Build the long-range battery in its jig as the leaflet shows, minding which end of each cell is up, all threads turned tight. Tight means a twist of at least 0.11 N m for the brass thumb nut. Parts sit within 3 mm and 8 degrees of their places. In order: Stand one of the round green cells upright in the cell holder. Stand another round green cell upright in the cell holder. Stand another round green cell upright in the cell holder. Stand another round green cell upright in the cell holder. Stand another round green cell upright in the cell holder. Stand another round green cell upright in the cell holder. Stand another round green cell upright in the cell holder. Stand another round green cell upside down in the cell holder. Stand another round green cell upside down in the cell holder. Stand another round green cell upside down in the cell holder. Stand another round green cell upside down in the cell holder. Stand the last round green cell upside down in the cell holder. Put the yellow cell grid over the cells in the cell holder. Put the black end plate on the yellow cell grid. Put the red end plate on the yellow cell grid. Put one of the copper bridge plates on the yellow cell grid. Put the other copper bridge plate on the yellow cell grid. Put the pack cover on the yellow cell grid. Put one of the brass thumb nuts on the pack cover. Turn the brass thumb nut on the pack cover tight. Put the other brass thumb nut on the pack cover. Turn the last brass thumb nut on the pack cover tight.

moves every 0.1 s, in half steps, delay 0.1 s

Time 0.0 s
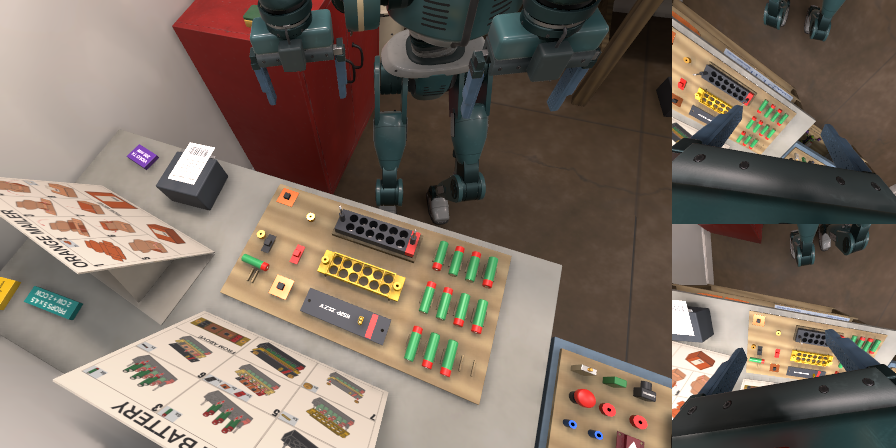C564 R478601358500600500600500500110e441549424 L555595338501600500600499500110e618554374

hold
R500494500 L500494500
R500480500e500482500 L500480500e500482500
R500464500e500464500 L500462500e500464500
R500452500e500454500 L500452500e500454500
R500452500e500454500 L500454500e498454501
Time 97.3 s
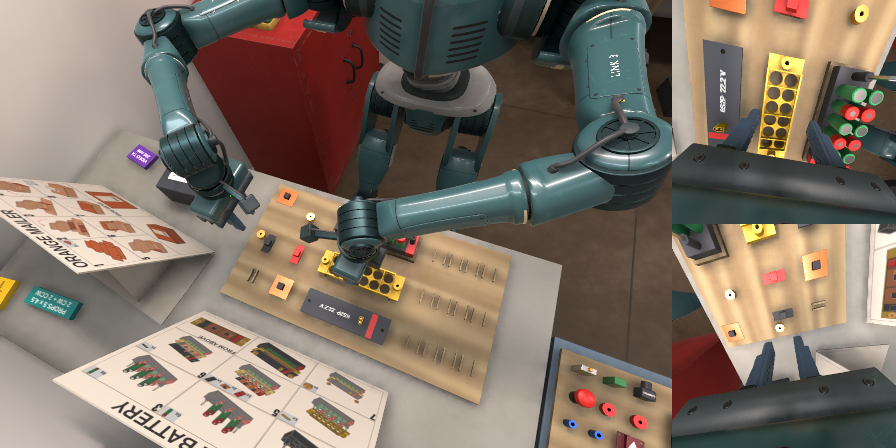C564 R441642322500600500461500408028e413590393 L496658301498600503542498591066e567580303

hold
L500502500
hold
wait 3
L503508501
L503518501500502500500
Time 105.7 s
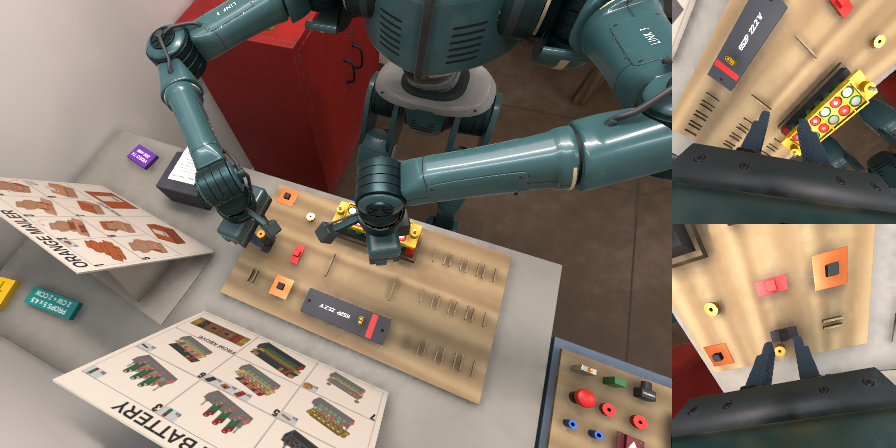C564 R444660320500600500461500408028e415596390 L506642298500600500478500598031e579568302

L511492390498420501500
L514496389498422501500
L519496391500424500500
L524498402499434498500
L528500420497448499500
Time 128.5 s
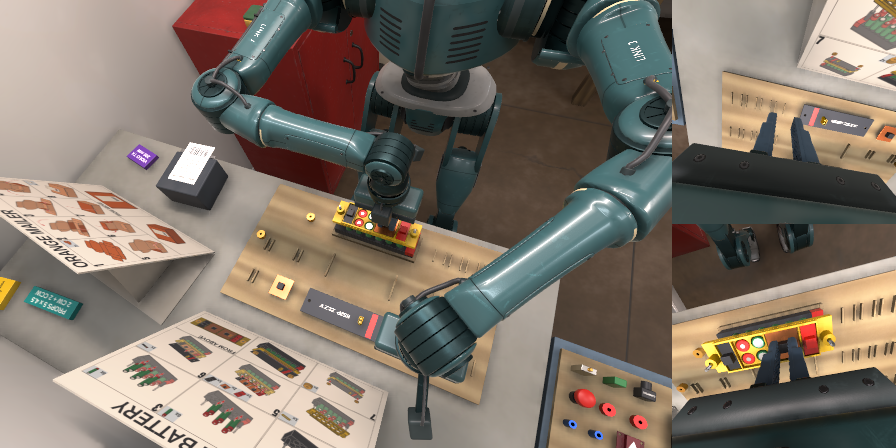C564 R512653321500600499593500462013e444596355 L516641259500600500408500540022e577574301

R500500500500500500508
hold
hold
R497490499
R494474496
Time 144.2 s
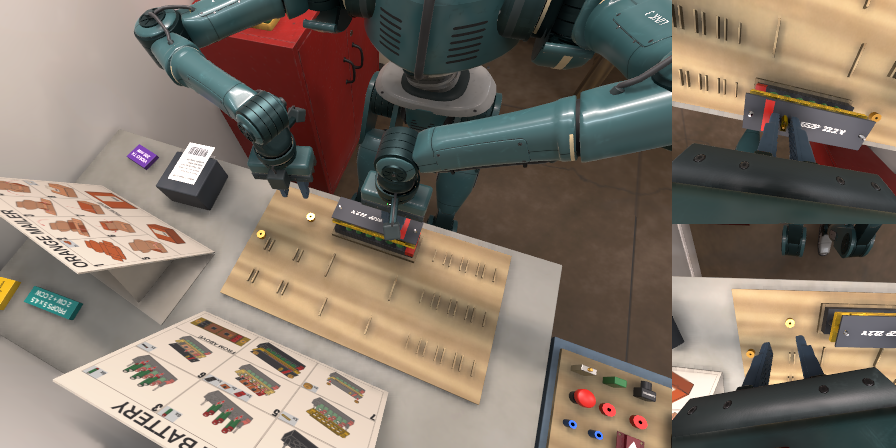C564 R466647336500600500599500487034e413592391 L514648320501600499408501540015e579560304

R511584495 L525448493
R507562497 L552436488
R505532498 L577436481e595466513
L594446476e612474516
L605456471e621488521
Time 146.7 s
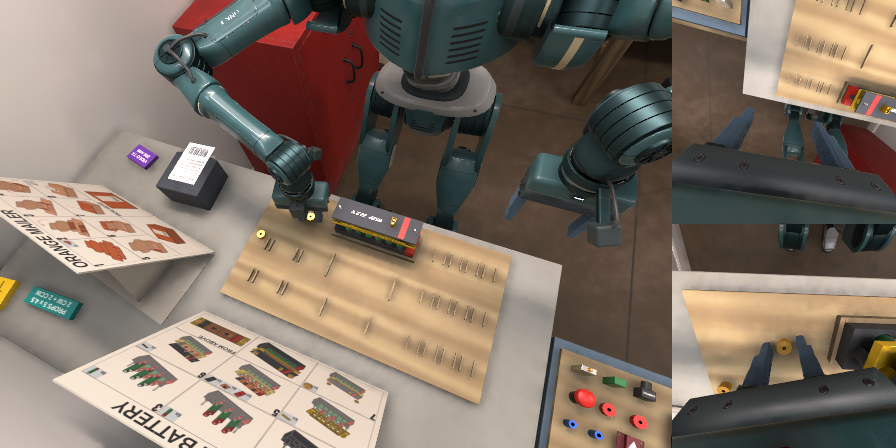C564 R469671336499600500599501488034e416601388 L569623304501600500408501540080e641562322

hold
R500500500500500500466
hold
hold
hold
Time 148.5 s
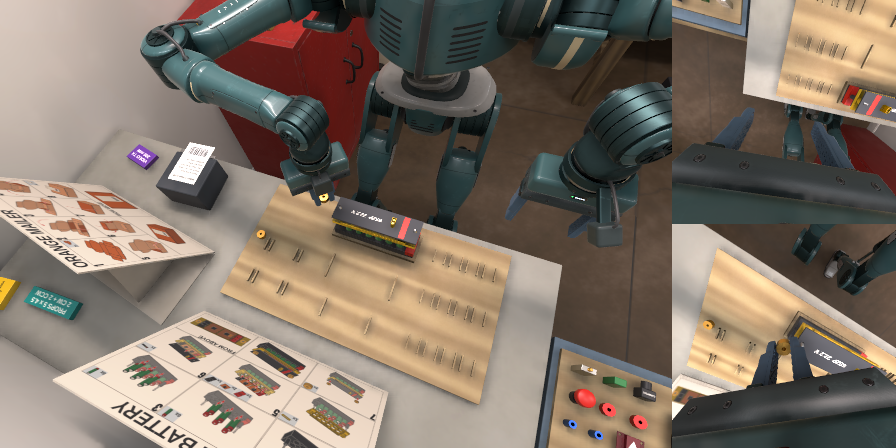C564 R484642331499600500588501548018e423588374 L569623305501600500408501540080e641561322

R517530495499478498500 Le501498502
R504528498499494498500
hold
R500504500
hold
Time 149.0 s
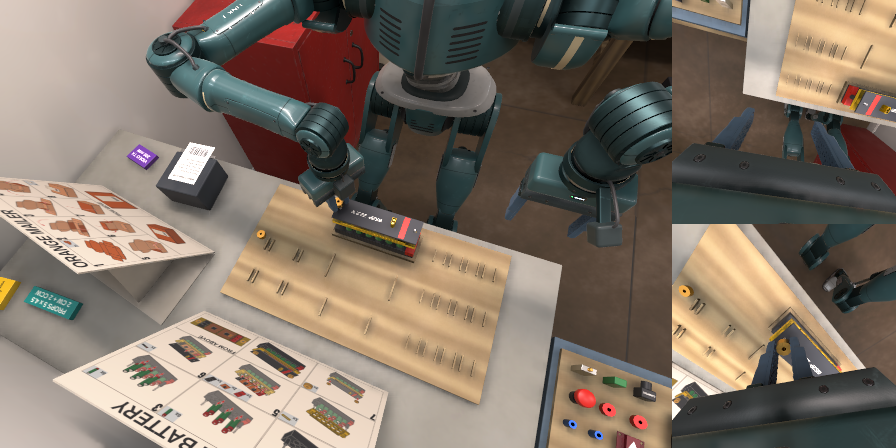C564 R488646330500600500579500561018e424589372 L569623304501600500408501540080e641561323

R500500500
hold
hold
R500504500
R500508500
R500510500
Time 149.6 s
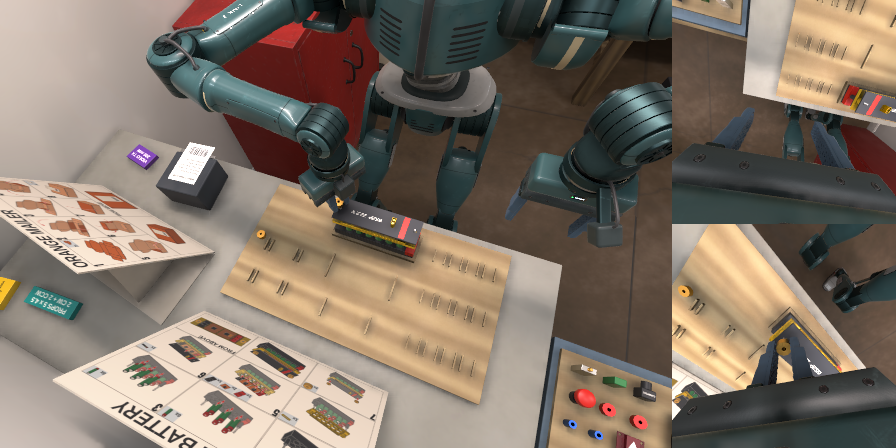C564 R488646330500600500579500561018e424589372 L569623304501600500408501540080e641561323

R500508500
R499506498
R498502496
R497500499
R497500503
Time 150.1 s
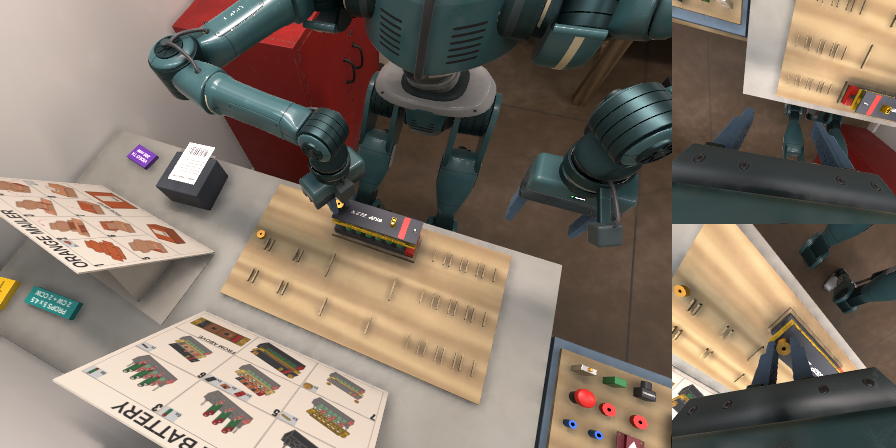C564 R488648330500600500579500561018e424590372 L569623305501600500408501540080e641561323

R500500504
R502500504
R504500500
R503500497
R500500496
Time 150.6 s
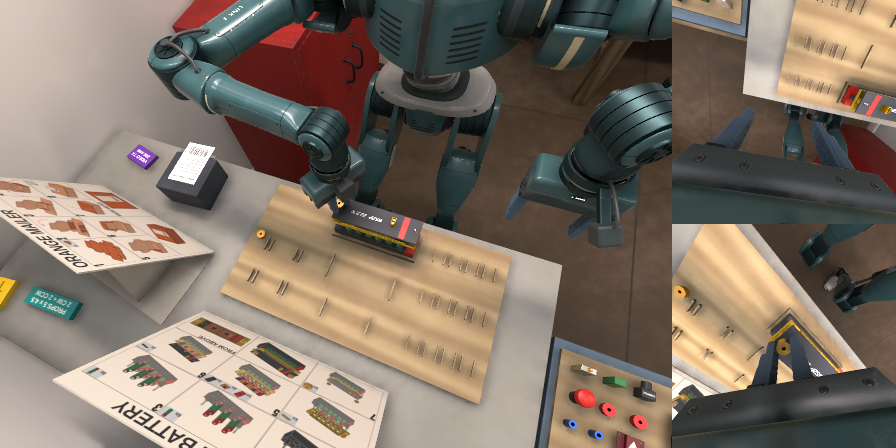C564 R488648330499600500579501561017e425590372 L569623304501600500408501540080e641561323

R497502497
R497504499
R498508501
hold
hold
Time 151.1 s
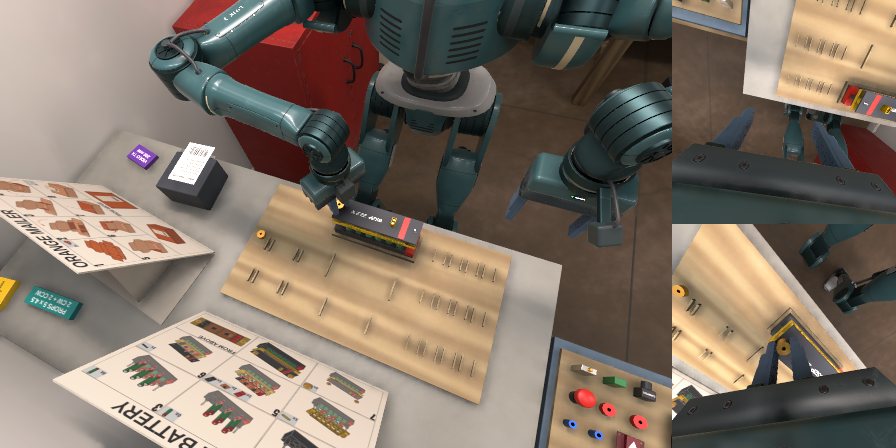C564 R488649330500600500579500561017e424591372 L569623305501600500408501540080e641561323

hold
R500504500500538500500
R500504500500580500500
R500504500502606499500
R500504500502618499500
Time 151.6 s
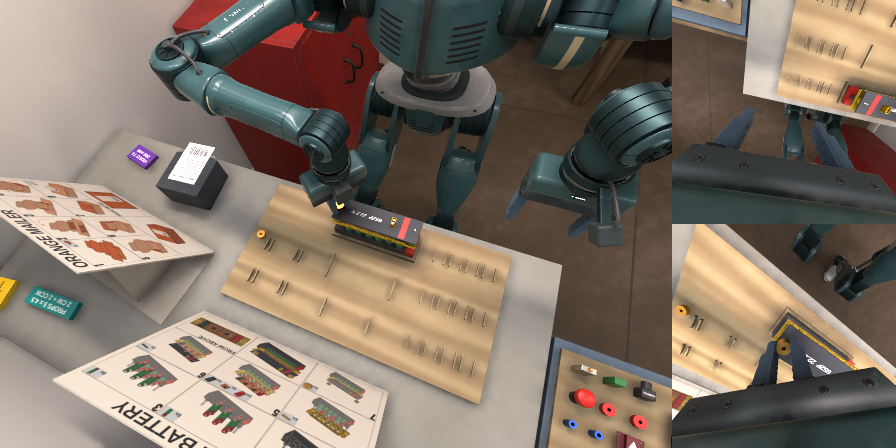C564 R488649330499600499596501529017e424592372 L569623305501600500408501540080e641561323

R500504500502624499500
R500504500500624500500
R500504500500624500500
R500504500500624500500
R500504500502624499500
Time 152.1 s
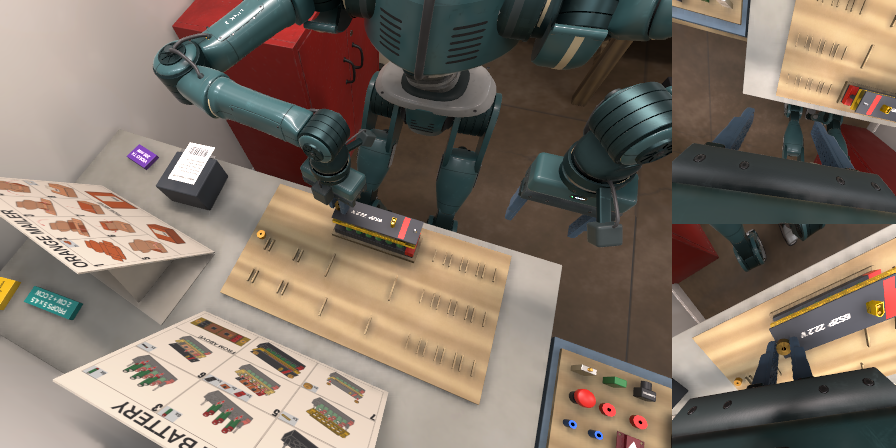C564 R488649330499600500569500427017e425594372 L569623305501600500408501540080e641561323

R502504499500624500500
R502504499500624500500
R502502499500624500500
R502502499500624500500
R502502499500624500500
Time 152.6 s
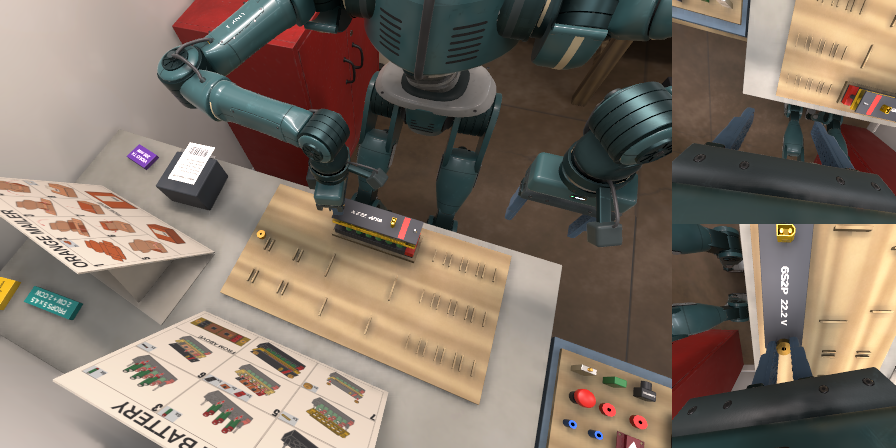C564 R488649331499600500464500407017e425597373 L569623305501600500408501540080e641561323

R501502497500624500500
R501502497500624500500e502506499
R501502497500624500500
R501504497500624500500
R499504498500626500500
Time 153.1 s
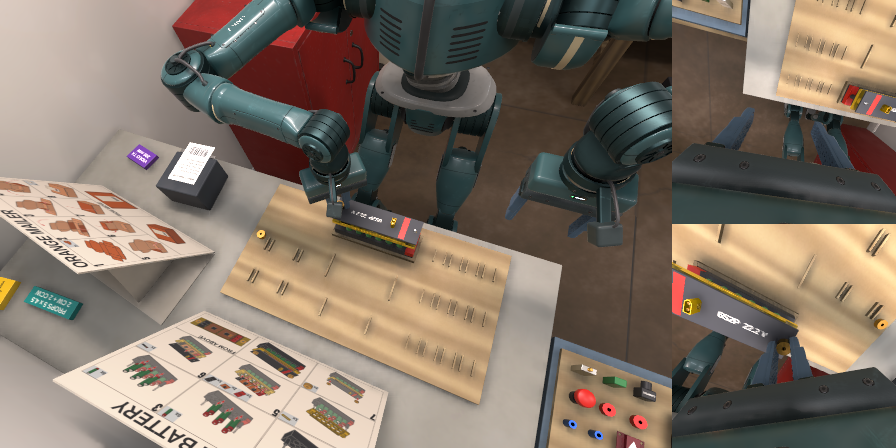C564 R488649331500600500400500491017e425599373 L569623305501600500408501540080e641561323

R499504498500626500500
R499502498501624502500
R499502498501624502500
R499504498500624500500
R497504499500622500500
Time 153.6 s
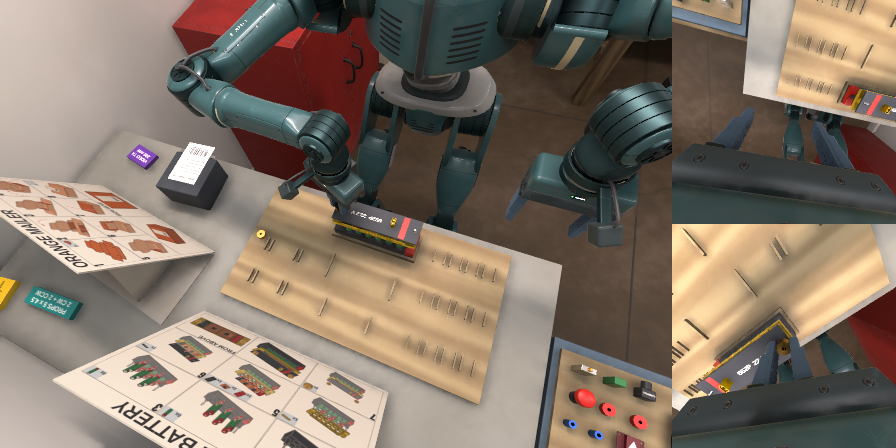C564 R488649330500600500449500586017e426603373 L569623305501600500408501540080e641561323

R497502499501614502500
R497502499501598502510
R497502499500560500500
R498502501500524500500
hold
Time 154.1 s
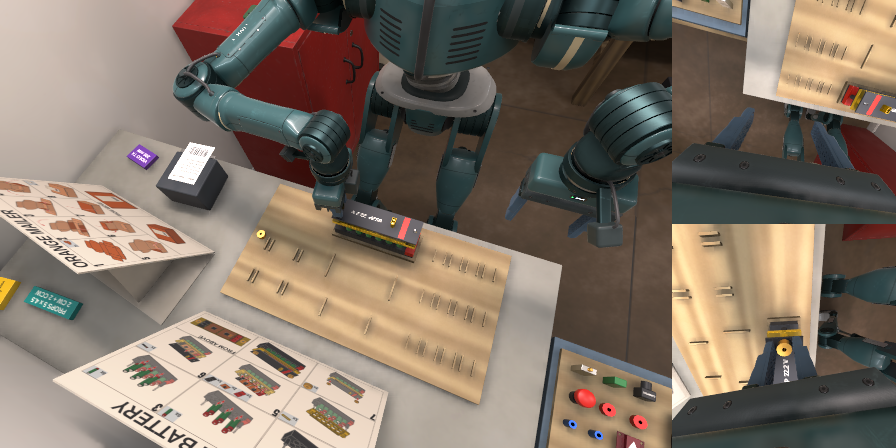C564 R488649330500600500525500597027e426605373 L569623304501600500408501540080e641561323

R500500500500494500500
R500500500500468500500
R500500500500436500500
R500500500500406500500e498480496
R500500500500388500500
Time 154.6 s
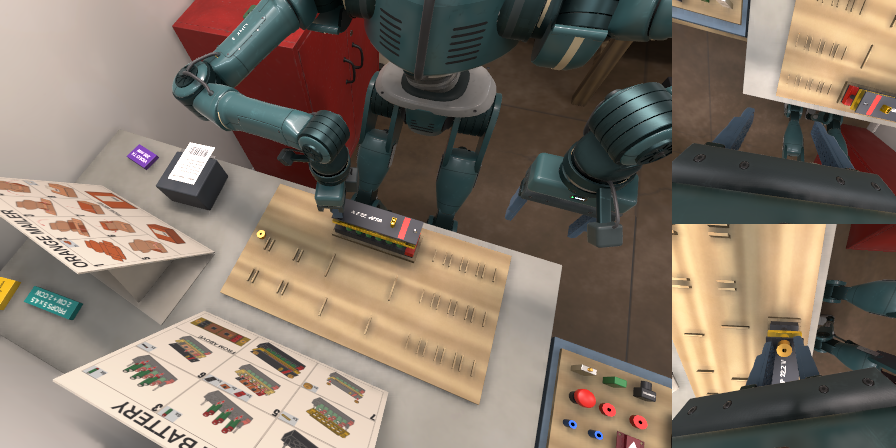C564 R488649330500600500495500600027e426603373 L569623304501600500408501540080e641561323

R500500500500380500500
R500500500500376500500
R500500500500378500500
R500500500500378500500
R502500499499378498500
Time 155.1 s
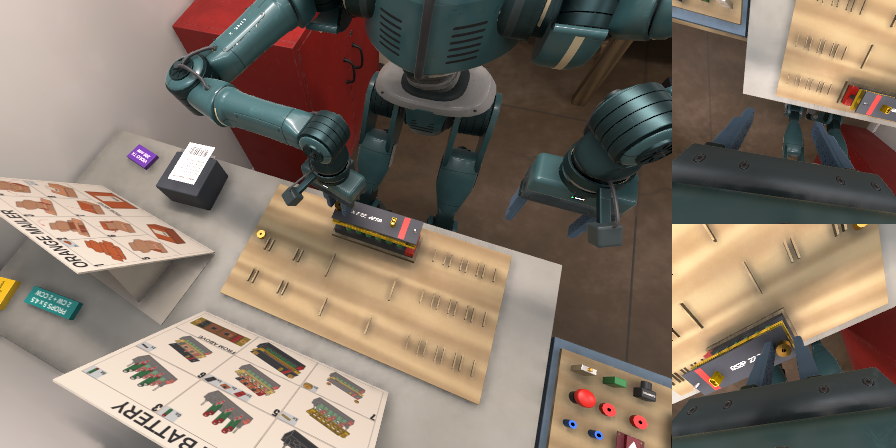C564 R488649330499600500409499541027e425600373 L569623305501600500408501540080e641561323

R502500499499376498500
R500500500500376500500
R500500500500376500500
R500500500500378500500e497484499
R500500500500378500500
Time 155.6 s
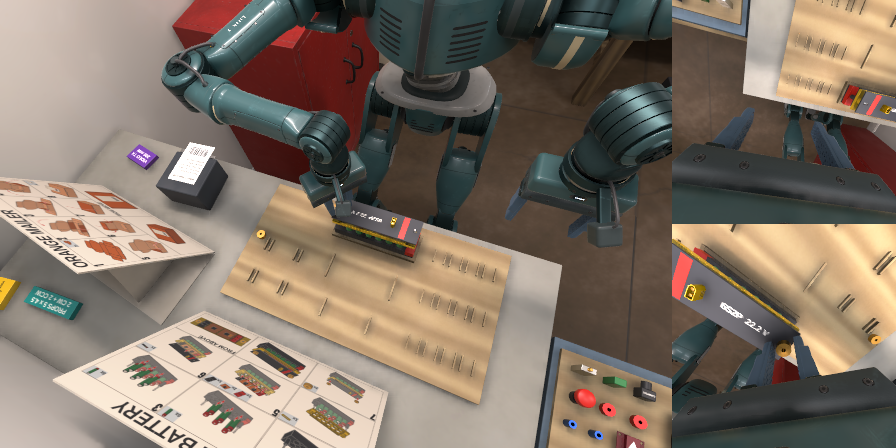C564 R488649330499600500424500436027e425597373 L569623304501600500408501540080e641561323

R500500500500376500500
R500500500500376500500
R500500500500376500500
R500500500502378499500
R500500500502378499500
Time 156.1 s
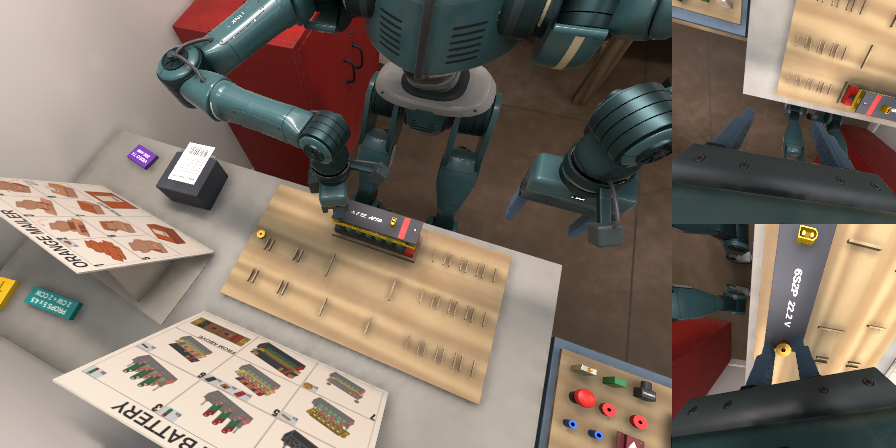C564 R488649330499600500525500403027e425595372 L569623304501600500408501540080e641561323

R500498500499378498500
R500498500499376498500e496486502
R500500500500376500500
R500502500500378500500
R500500500500380500500
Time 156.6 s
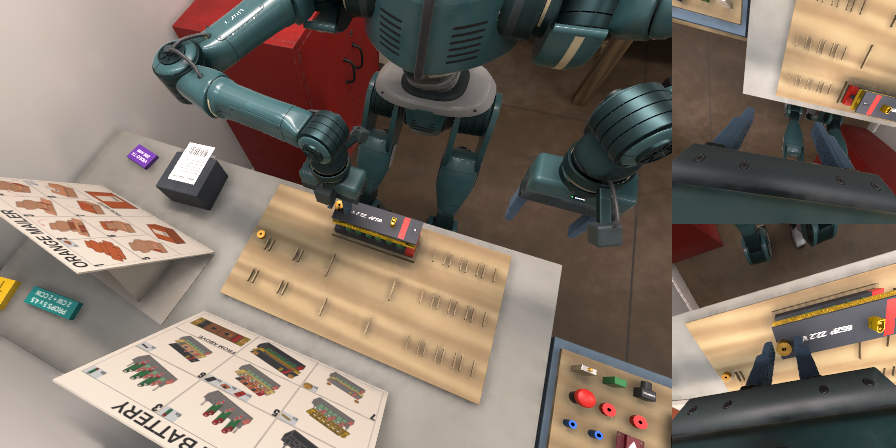C564 R488649330499600500598501480027e425593372 L569623305501600500408501540080e641561323

R500500500500396500500
R500500500500416500472
R500500500500452500500
R500500500500482500500
hold
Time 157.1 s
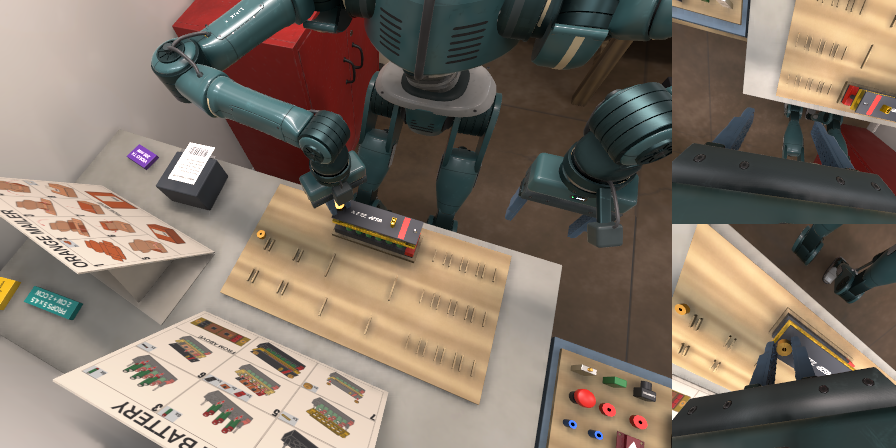C564 R488649330499600500587501550019e425592372 L569623304501600500408501540080e641561323

hold
hold
R500500500500534500500
R500500500500568500500
R500500500500596500500
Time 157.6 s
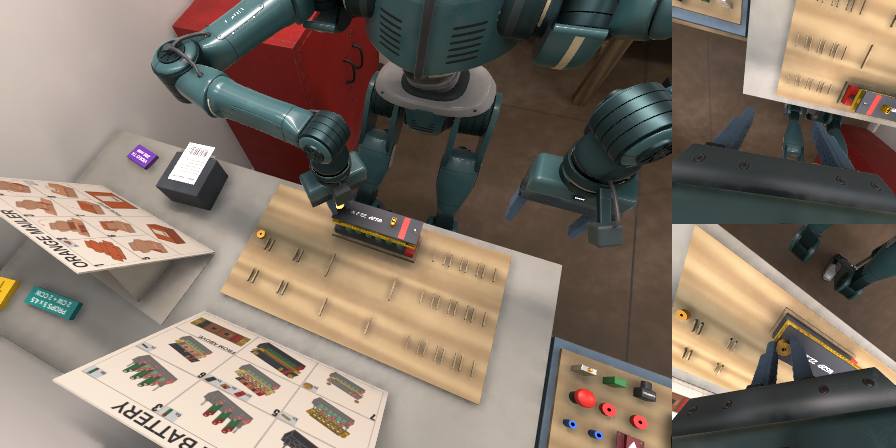C564 R488649330499600500596501528018e425592372 L569623304501600500408501540080e641561323

R500500500500612500500
R500500500500622500500e500498500
R500500500500624500500
R500500500500622500500
R500500500500622500500
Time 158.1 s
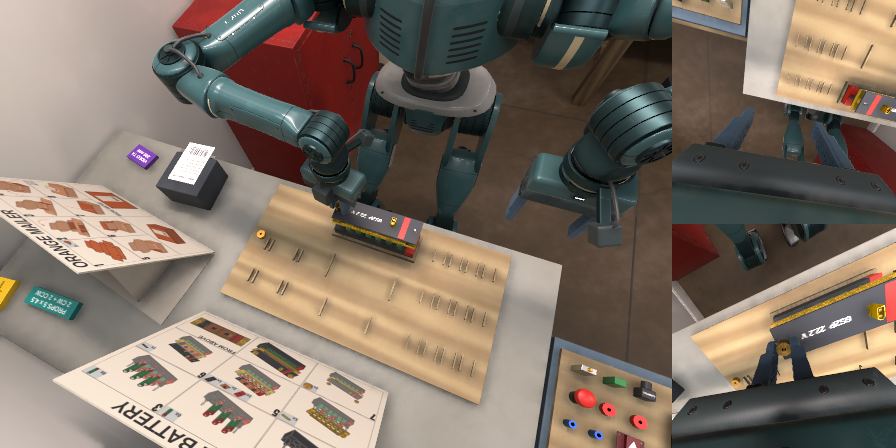C564 R488649330499600500571500429018e424593372 L569623305501600500408501540080e641561323

R500500500500622500500
R500500500500624500500
R500500500500624500500
R502500499502624499500
R502500499502624499500
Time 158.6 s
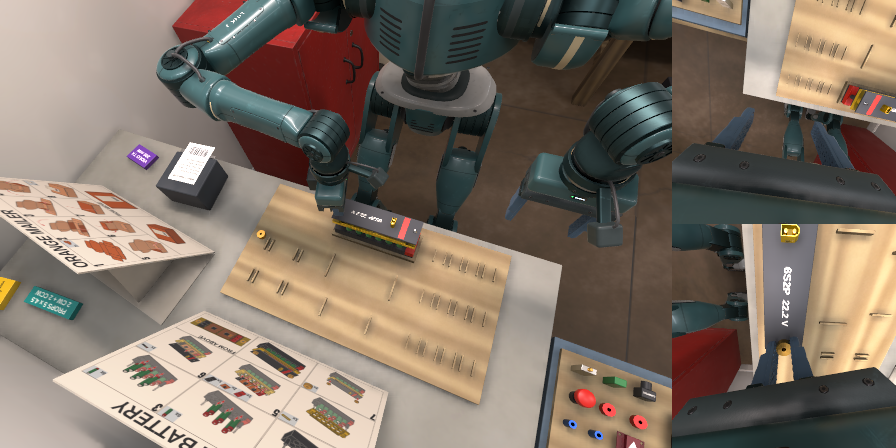C564 R488649330500600500467500406018e425596373 L569623305501600500408501540080e641561323

R500500500500622500500
R500500500500622500500
R500500500500624500500
R499500498500624500500
R499500498500622500500
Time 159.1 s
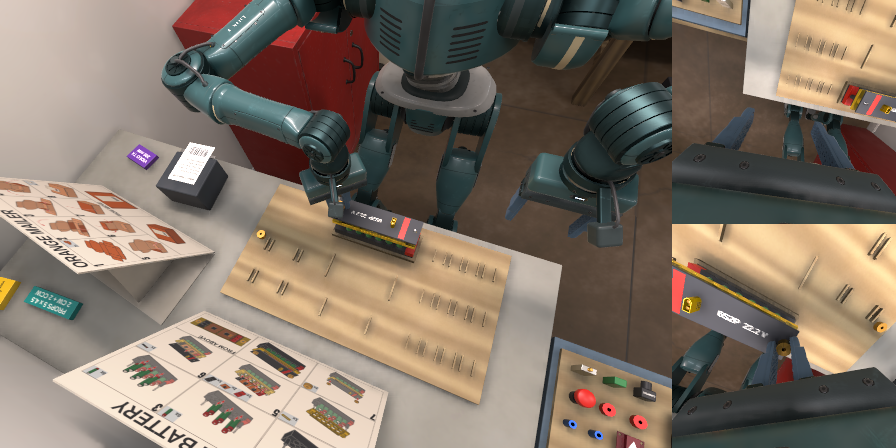C564 R488649330499600500401499488018e425599373 L569623305501600500408501540080e641561323

R499500498500622500500
R500500500500624500500
R500500500500624500500e499506503
R499500498500622500500
R499500498500622500500
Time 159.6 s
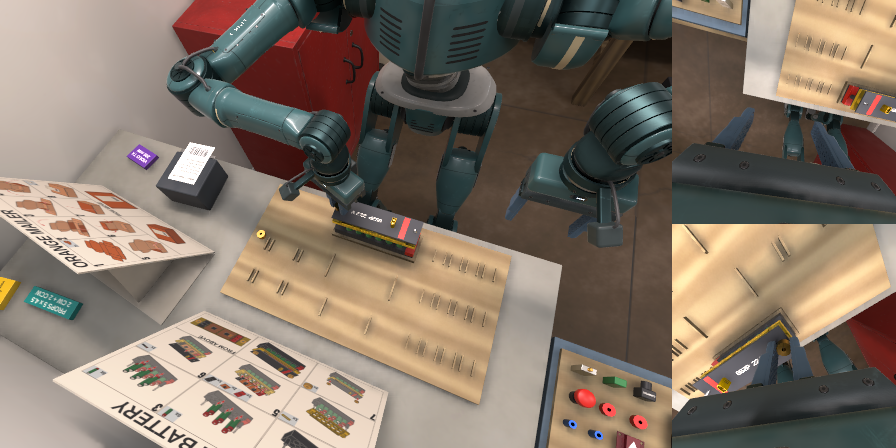C564 R488649330499600500446500584018e426602373 L569623304501600500408501540080e641561323

R497500499500620500500
R498500501500606500500
R498500501500586500510
R498500501500550500509
hold
